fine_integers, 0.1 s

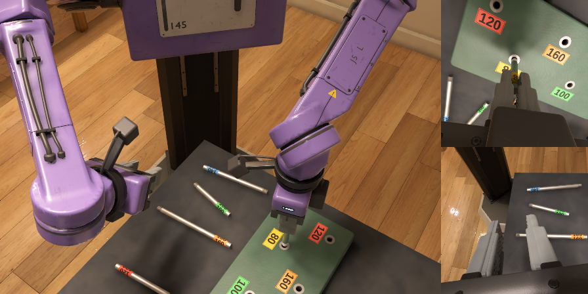R 486 -159 177, -66 37 -65, 50 87 -1, 30. L 563 63 94, 0 0 -100, 87 -49 0, 9. Camera 964 -117 778, -64 11 -76, 17 98 -1
48572,-15869,17725,-5993,-22177,-2565,2963,56327,6293,9450,27092,15881,59,863

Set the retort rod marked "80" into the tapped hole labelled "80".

48574,-15883,17721,-5993,-22177,-2567,2963,56343,6290,9033,27081,15886,51,0
